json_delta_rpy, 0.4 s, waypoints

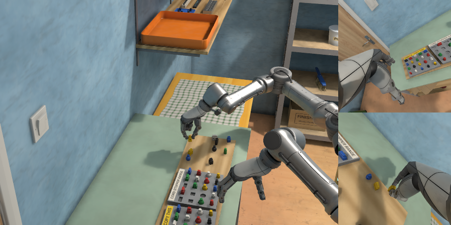R 687 -379 77, 0 -1 -100, 99 10 0, 2, tips 16 38 134, 17 65 135, 6 47 77, -11 44 68. L 549 245 279, 0 0 -100, -100 0 0, 104, tips 9 10 133, 25 -112 135, 6 -113 135, -11 -113 131. Base. Camera 751 1284 1164, 2 -86 -50, -100 -2 1

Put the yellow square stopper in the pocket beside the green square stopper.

{"right": {"position": {"x": -1.5, "y": 88.7, "z": 7.1}, "rotation": {"roll": -0.1, "pitch": 0.1, "yaw": -0.4}, "grip": 0.00, "thumb": {"thumb_x": 0.8, "thumb_y": 10.9, "thumb_z": -3.3}, "index": {"index_x": 1.3, "index_y": -9.3, "index_z": -3.0}, "middle": {"middle_x": 0.0, "middle_y": 0.1, "middle_z": -3.9}, "ring": {"ring_x": 0.0, "ring_y": 1.0, "ring_z": -5.0}}, "left": {"position": {"x": 0.5, "y": 0.8, "z": -0.4}}, "base": {"forward": 0.2, "left": 0.2, "turn_left": 0.0}}
